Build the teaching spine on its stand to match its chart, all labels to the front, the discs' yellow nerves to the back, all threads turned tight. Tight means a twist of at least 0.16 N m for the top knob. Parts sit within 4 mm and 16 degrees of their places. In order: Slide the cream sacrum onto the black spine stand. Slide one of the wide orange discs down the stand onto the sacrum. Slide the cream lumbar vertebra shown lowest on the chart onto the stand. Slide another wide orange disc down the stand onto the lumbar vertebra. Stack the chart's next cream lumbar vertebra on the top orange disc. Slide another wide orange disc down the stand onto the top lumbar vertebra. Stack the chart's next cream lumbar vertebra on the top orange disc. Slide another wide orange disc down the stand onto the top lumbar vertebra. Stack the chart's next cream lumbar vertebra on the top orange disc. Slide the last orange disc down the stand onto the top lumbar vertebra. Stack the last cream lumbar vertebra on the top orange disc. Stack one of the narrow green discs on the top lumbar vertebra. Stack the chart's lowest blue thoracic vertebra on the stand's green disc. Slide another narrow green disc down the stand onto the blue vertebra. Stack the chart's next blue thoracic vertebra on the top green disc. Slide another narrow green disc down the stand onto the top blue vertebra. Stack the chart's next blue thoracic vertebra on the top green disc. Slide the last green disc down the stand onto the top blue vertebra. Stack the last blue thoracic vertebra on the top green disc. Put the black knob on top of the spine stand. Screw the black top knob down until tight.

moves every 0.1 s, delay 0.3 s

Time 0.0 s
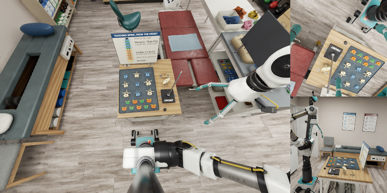C568 R584614283500600500400500496175t500404700i583548700m417548700e617583210 E498568

R499499499
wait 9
R498497498
R498492497e497492493
R498484496501500500500e494482489
R498476495e491471486
R499469495e490466488
R499465497e489464491
R499467499e491465493
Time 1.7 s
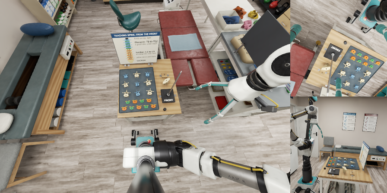C568 R584614284499600500400499496175t500404700i583548700m417548700e615582210 E498568

R499469500e494467494
R499471499e496468495
R499472499e496468495
R498472500e496468496
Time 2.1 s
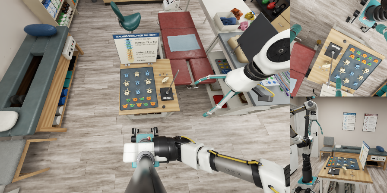C568 R584612292499600500400499496175t500404700i583548700m417548700e611579216 E498568

R498473500e497469496
R498473500e498470496
R499472500e498470497
R499472500e498470497
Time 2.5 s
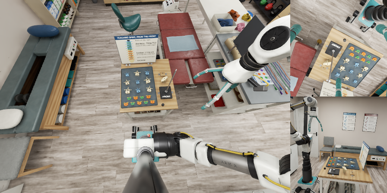C568 R584613300500600500400500496175t500404700i583548700m417548700e608577222 E498568

R499472500e498470497
R498472500e498470498
R498472500e500471499
R499474500e503473500
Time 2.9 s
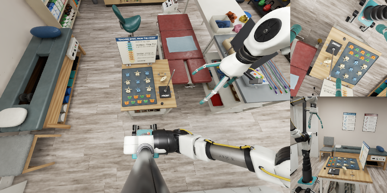C568 R583613307499600500400499496175t500404700i583548700m417548700e606575227 E498568

R499480500e505476500
Re505485500
hold
R499498499500500500500
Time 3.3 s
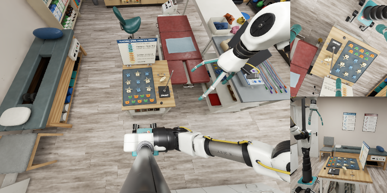C568 R583613312500600500400500496175t500404700i583548700m417548700e604574231 E498568

hold
hold
R498498498
hold
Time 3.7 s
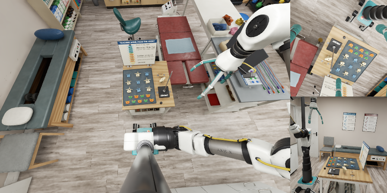C568 R583615314500600500400500496175t500404700i583548700m417548700e605574232 E498568

B500501500
B500506498
B501513495
B501522493
B501530490
